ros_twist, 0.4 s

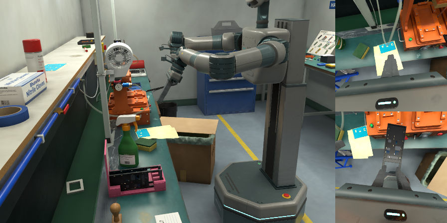R 551 -63 200, 13 16 -98, -15 -97 -18, 35. L 650 162 172, 50 -1 -87, 0 -100 1, 0. Base. Camera 780 1656 632, -10 -94 -33, -99 12 -3

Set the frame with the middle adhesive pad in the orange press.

right_twist: {linear: {x: 0.119, y: 0.033, z: -0.057}, angular: {x: -0.33, y: -0.32, z: 0.24}}
right_gripper: {position: 0.042}
left_twist: {linear: {x: 0.000, y: 0.001, z: 0.000}, angular: {x: 0.00, y: 0.00, z: 0.00}}
left_gripper: {position: 0.000}
cmd_vel: {linear: {x: 0.000, y: 0.000}, angular: {z: 0.000}}
